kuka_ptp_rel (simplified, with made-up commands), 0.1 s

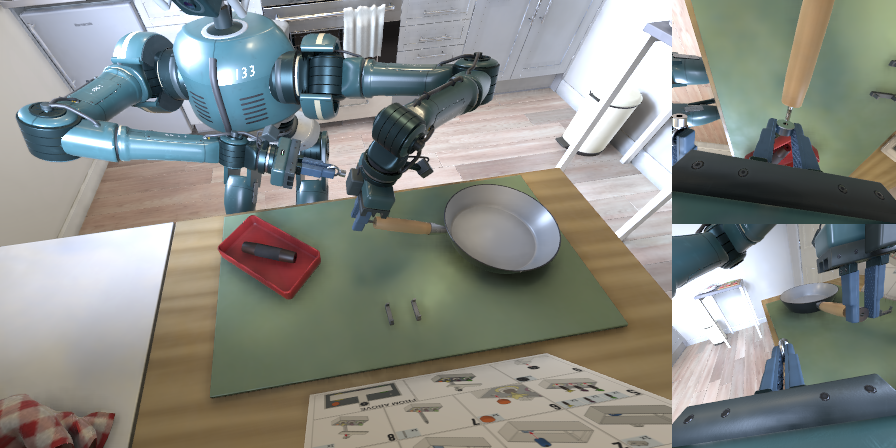R joints 101 0 -108 117 -11 -20 -72, 241 250 924, -7 96 -27, 100 8 2, 5. L joints 127 82 -113 116 112 -89 135, 369 326 923, 5 -27 -96, 99 17 1, 22. Torso joints 257. Base. Camera 758 354 1415, -60 -11 -79, -13 99 -4

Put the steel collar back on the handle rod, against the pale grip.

R: GRIP(0.5)
L: PTP_REL {A1 0.03, A2 0.36, A3 0.07, A4 -0.03, A5 -0.08, A6 -0.27, A7 -0.28}
L: GRIP(0.3)
